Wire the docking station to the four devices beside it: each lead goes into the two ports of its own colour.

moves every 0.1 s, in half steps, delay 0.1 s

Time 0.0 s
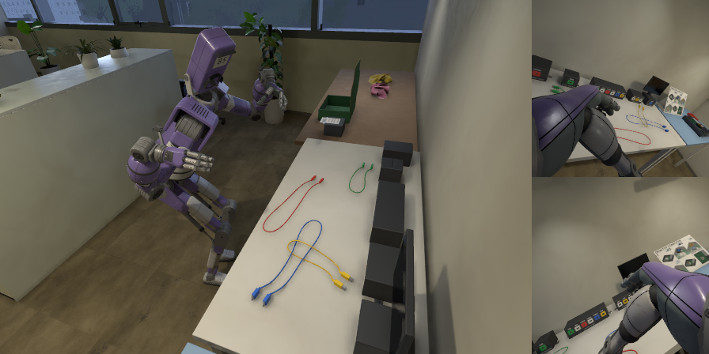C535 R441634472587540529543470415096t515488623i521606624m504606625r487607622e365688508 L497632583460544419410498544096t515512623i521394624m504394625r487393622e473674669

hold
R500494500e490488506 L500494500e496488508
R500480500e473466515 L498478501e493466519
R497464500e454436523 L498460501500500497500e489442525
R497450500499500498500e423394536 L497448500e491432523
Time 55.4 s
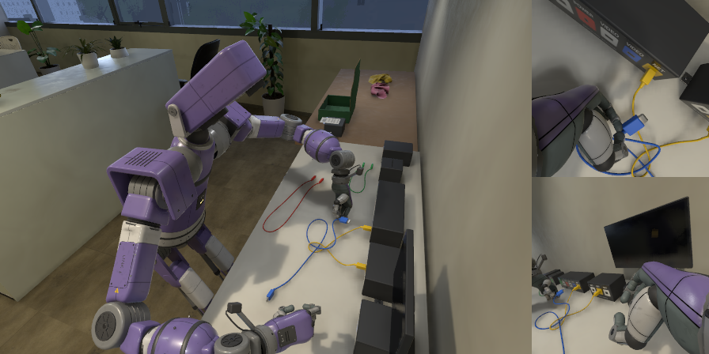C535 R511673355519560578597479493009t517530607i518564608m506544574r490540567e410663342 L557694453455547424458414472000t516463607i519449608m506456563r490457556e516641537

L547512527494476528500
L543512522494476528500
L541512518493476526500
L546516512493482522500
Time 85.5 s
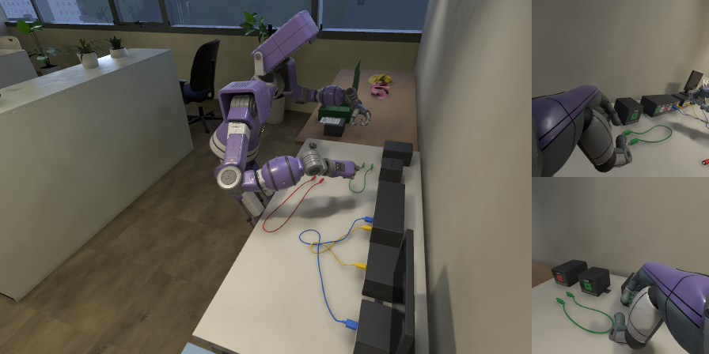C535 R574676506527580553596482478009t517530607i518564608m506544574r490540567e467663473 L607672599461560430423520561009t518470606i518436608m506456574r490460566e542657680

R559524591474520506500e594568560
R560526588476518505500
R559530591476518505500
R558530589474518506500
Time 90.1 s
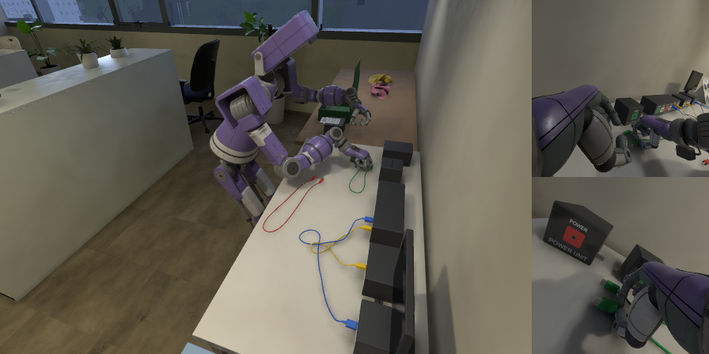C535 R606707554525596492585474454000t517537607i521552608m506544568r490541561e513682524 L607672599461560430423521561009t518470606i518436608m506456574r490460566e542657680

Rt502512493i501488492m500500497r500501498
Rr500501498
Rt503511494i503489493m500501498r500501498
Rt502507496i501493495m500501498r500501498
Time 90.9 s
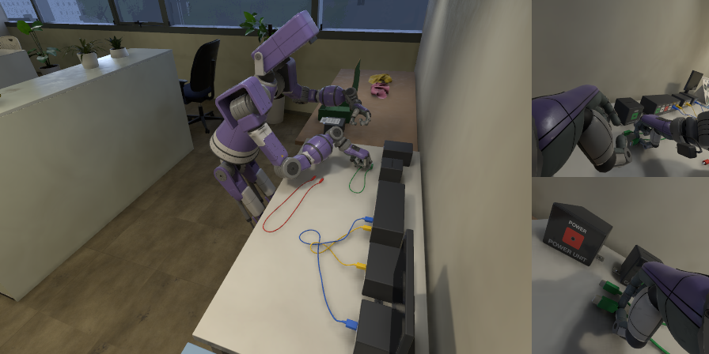C535 R605704553524597494585476453000t517537607i519552609m507545563r490543557e514681523 L607672599461560430423521561009t518470606i518436608m506456574r490460566e542657680

R492442480517512515500r500499501
R493462477523514521500
R492470475528516521500
R490474474527518520500m500500501
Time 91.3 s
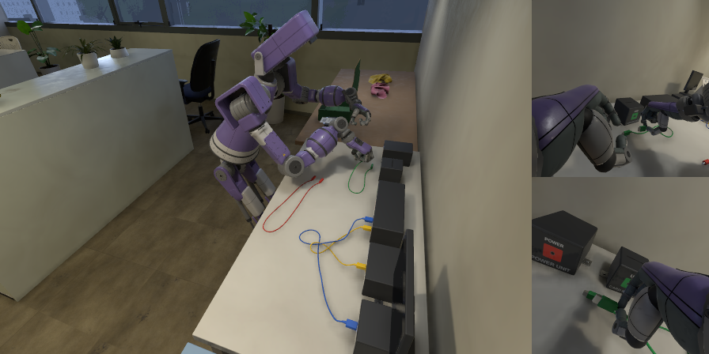C535 R603695549512599507582494443000t517537607i519552609m507545564r490542557e518678523 L607672599461560430423521561009t518470606i518436608m506456574r490460566e542657680

R486476471527518520500e518484486
R488478468527518520500t501505498e521480470
R485480463526520518500e517480466
R485484463526522518500e511482468
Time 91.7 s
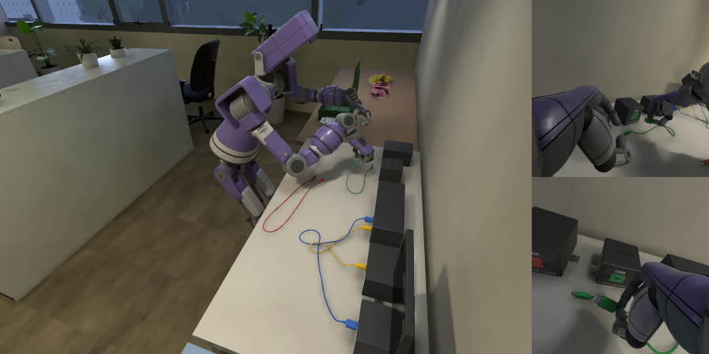C535 R600690543501597525572517433000t517537607i519552609m507545565r490542557e521675519 L607673599461560430423521561009t518470606i518436608m506456574r490460566e542657680

R485486461524522518500e508482467
R485490461525522520500e508482465
R482494460523522521500e506480459
R483494457523524521500e505478453
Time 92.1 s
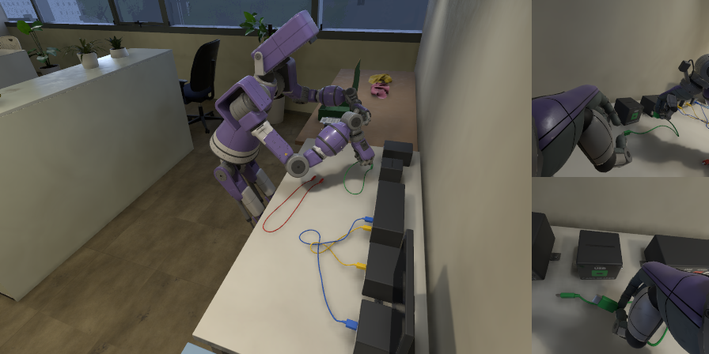C535 R596687535493589545555541427000t517537607i519552609m507545565r490542557e523671511 L607672599461560430423521561009t518470606i518436608m506456574r490460566e542657680

R484496459521524520500e503476452
R483498457521526522500e500476451
R483498457521526522500e496478457
R483502457519526521500e495480459
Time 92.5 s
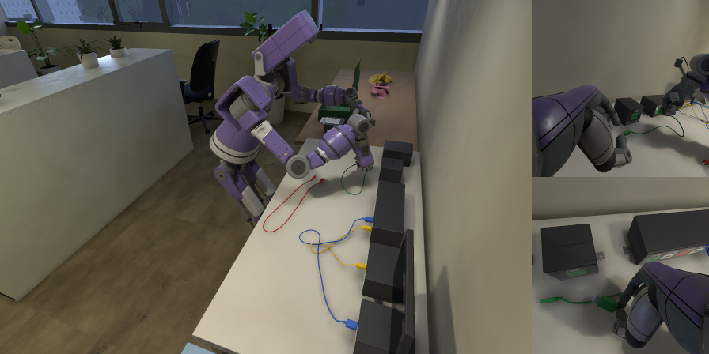C535 R593687528490581558537557426000t517537607i519552609m507545565r490542557e523667502 L607672599461560430423521561009t518470606i518436608m506456574r490460566e542657680

R483504457517528521500e492476458
R484508459517528521500e491478461
R487508460517528521500e491482467
R487510462516528519500e491488471
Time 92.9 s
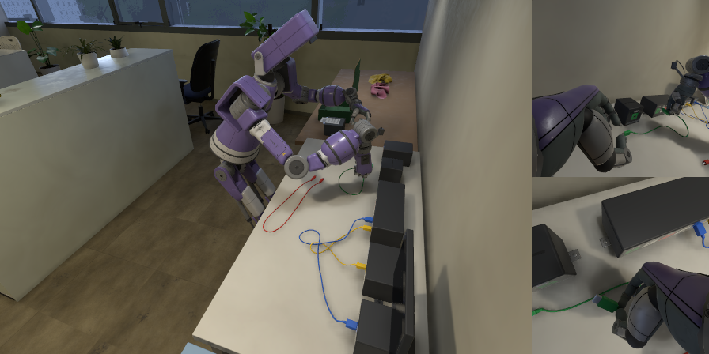C535 R589688519492570571509571430000t517537607i519552609m507545565r490542557e521662494 L607673599461560430423520561009t518470606i518436608m506456574r490460566e542657680

R487510462516530519500e489490477
R488512464515530518500e488492481
R491516465517530515500e486492480
R491518467516530513500e484494476
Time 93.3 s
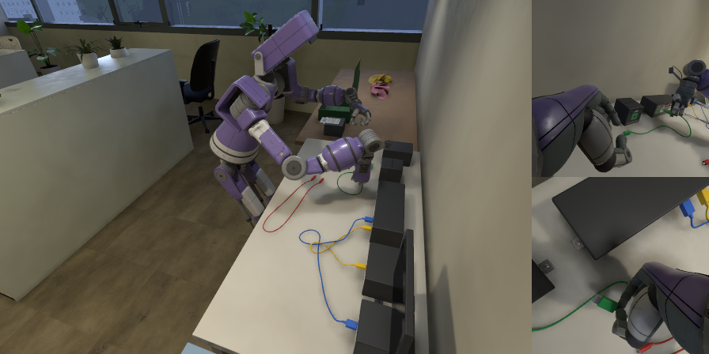C535 R587690512501561579485579440000t517537607i519552609m507545565r490542557e518661489 L607672599461560430423521561009t518470606i518436608m506456574r490460566e542657680

R495518470516530513500e484492476
R497518471515530511500e485494478
R499520475516532509500e481494479
R501526476516530507500e482496481
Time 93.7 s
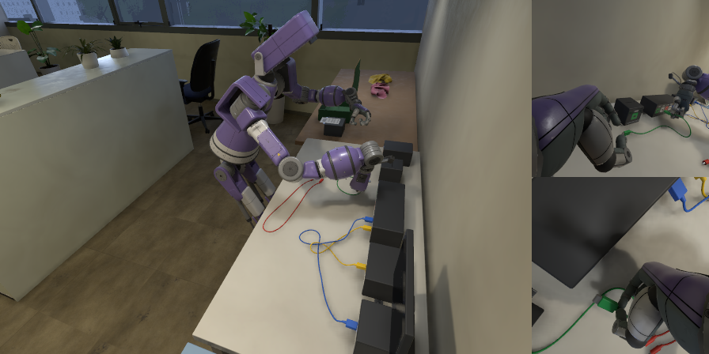C535 R587694506515552584467583455000t517537607i519552609m507545565r490542557e515659485 L607672599461560430423521561009t518470606i518436608m506456574r490460566e542657680

R512532476510522505500e496492491
R518534480505512502500e509492501
R513520489503504501500e510494503
hold
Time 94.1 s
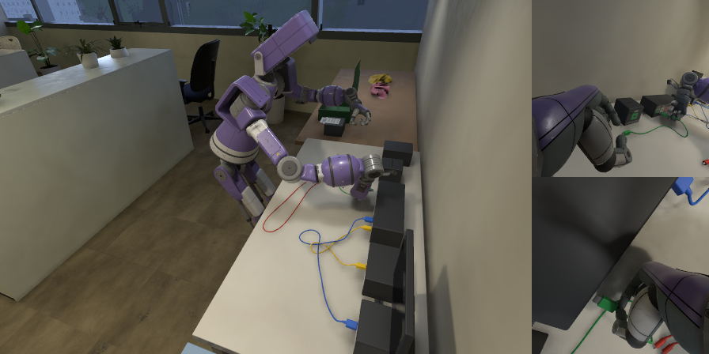C535 R590699503520549585462584461000t517537607i519552609m507545565r490542557e515658484 L607672599461560430423521561009t518470606i518436608m506456574r490460566e542657680

hold
hold
hold
R504500499499504492500
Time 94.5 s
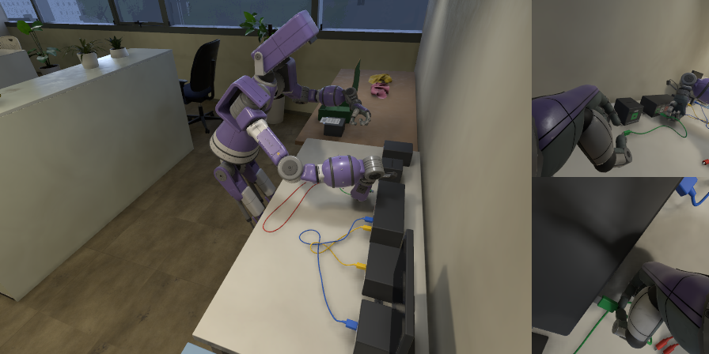C535 R590699503520549585463584461000t517537607i519552609m507545565r490542557e515658484 L607672599461560430423521561009t518470606i518436608m506456574r490460566e542657680

R506498498498506484500
R505500496499504486500
R505500496
R506500498
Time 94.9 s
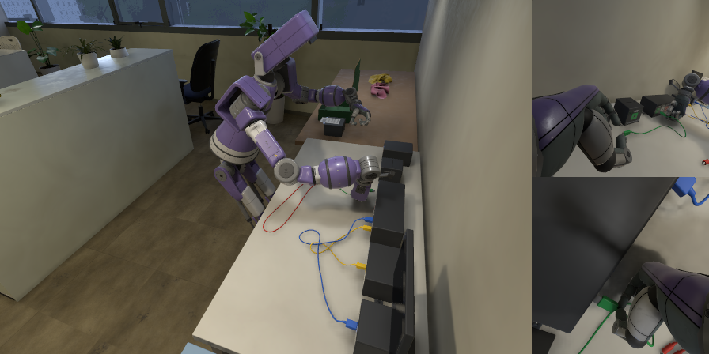C535 R591699502526547584469587461000t517537607i519552609m507545565r490542557e512660483 L607672599461560430423521561009t518470606i518436608m506456574r490460566e542657680

hold
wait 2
R502502499498500501500
R506502498497500503500
R511500496497498503500
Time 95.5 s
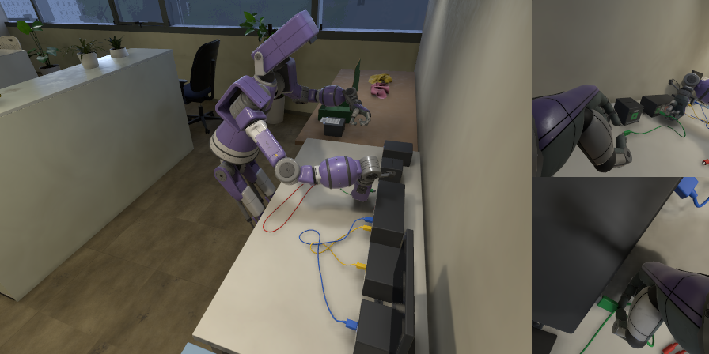C535 R592699502526548584468586460000t517537607i519552609m507545565r490542557e513659483 L607672599461560430423521561009t518470606i518436608m506456574r490460566e542657680

R515500494
hold
R506500498t502505497
Rt502506497i501494496
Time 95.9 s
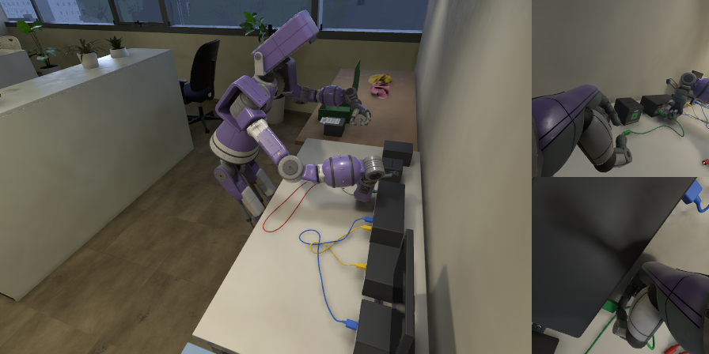C535 R594699501524549584467585459000t516537607i519552609m507545565r490542557e516658484 L607672599461560430423521561009t518470606i518436608m506456574r490460566e542657680

Rt502507496i501493495m500500499r500501499
R504498499499502498500t502509495i502491494
R506498498496500489500t503515492i503486490
R509498496493498481500t504520487i504481485
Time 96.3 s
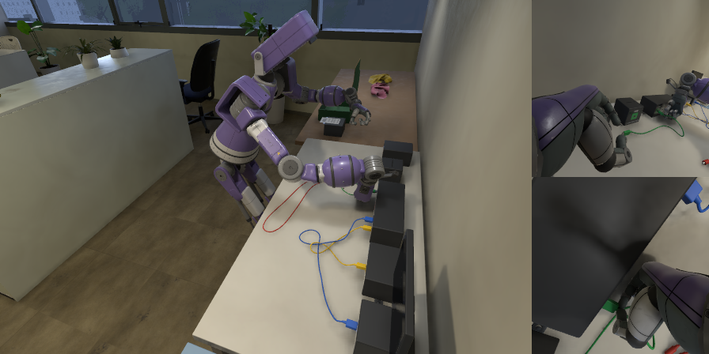C535 R594699501526550583469586458000t516537607i519553609m507545564r490543557e515658484 L607672599461560430423521561009t518470606i518436608m506456574r490460566e542657680

R511500496491498476500i505481485
R512498493491498478500t504520487m500500499
R514498492496500484500r500500499
R520496490499500492500i505480484
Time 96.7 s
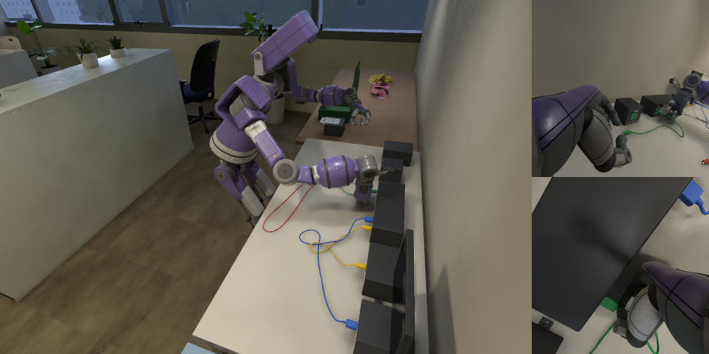C535 R595700501531550581482587453000t516538607i519553609m507545563r490543556e510661482 L607672599461560430423521561009t518470606i518436608m506456574r490460566e542657680

R520496492
R517496493
hold
hold
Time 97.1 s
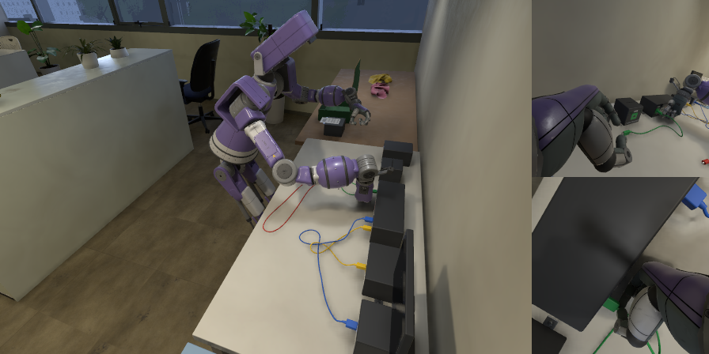C535 R596699501531550581482587453000t515538607i519553609m507545563r490543556e511661483 L606672599461560430423521561009t518470606i518436608m506456574r490460566e542657680

R519494493
R522492491
hold
hold
hold
